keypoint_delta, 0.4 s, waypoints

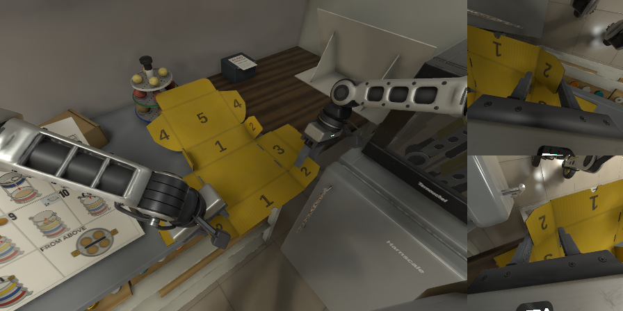R 206 471 376, -28 94 -19, -77 -34 -54, 51. L -45 473 194, 28 94 20, -76 34 -55, 51. Base. Head -10 50. Camera 515, 0 77 64, 100 0 0

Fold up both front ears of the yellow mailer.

R478469485470491477498493497 L521467517529492521501495501 B500500500
